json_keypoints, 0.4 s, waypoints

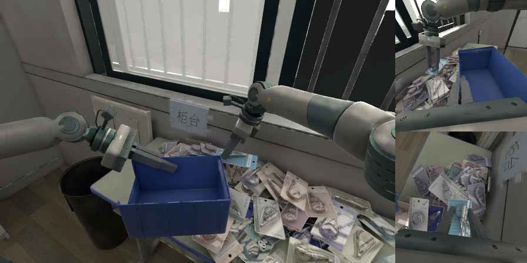R 692 268 155, 3 37 -93, 99 14 8, 41. L 456 331 234, 48 -72 -50, -82 -57 3, 3. Camera 131 51 611, 72 44 -53, 52 -85 0
{"right": {"points": [688.6, 223.8, 266.5, 661.4, 264.0, 152.5, 722.0, 272.7, 157.7]}, "left": {"points": [398.3, 417.4, 293.8, 446.5, 324.2, 234.4, 465.3, 337.2, 233.7]}}

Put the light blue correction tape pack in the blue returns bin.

{"right": {"points": [613.8, 239.1, 411.0, 581.5, 264.7, 294.4, 637.9, 283.0, 298.0]}, "left": {"points": [398.5, 417.8, 294.1, 447.6, 324.9, 235.4, 464.0, 336.2, 234.5]}}
